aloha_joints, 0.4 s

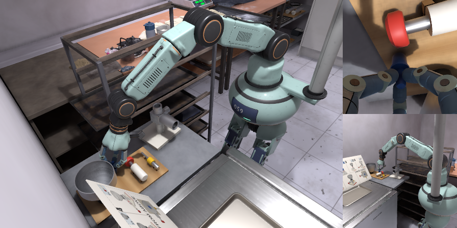R joints 7 55 65 0 36 -54, 717 -91 64, 34 -5 -94, 65 74 19, 8, tips 0 -11 146, 11 6 146, -11 6 146. Torso joints 311. Base. Camera 850 489 743, -44 -62 -65, -78 62 -6
[0.121, 0.958, 1.127, 0.000, 0.624, -0.942, 0.05, 0.000, -0.011, 0.146, 0.011, 0.006, 0.146, -0.011, 0.006, 0.146, 0.311, 0.000, 0.000, 0.000]

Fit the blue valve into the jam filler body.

[0.123, 0.912, 1.160, 0.007, 0.636, -0.957, 0.11, 0.000, 0.012, 0.133, -0.015, -0.009, 0.126, 0.016, -0.009, 0.126, 0.312, 0.000, 0.000, 0.000]
